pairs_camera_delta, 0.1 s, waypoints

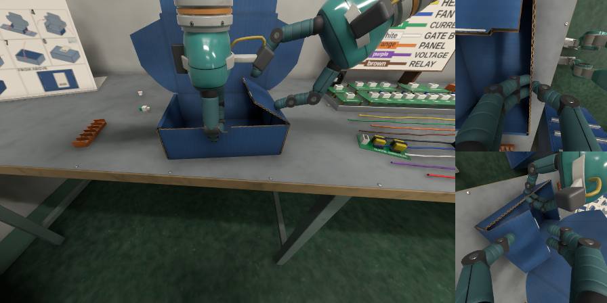R 77 -114 265, -72 39 58, -62 -75 -26, 51, tips 0 -35 145, 12 34 146, -12 34 146. L -25 -35 274, 0 71 70, 5 70 -71, 0, tips 0 7 145, 12 -7 146, -12 -7 146. Base. Head 0 42. Camera 1024, 0 -74 -67

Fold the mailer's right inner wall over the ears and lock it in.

R: position x=-7 y=+4 z=+3 rotation rx=+0.0 ry=-0.2 rz=+0.3 grip=+1 thumb thumb_x=+0 thumb_y=+1 thumb_z=+0 index index_x=+0 index_y=+0 index_z=+0 middle middle_x=+0 middle_y=-1 middle_z=+0 | L: position x=+1 y=+1 z=+1 rotation rx=-0.2 ry=+0.1 rz=+0.0 thumb thumb_x=+0 thumb_y=-24 thumb_z=-15 index index_x=+0 index_y=+20 index_z=-10 middle middle_x=+0 middle_y=+19 middle_z=-10 | base forward=+0 left=+0 turn_left=+0.0 | head pan=+0.9 tilt=+0.0
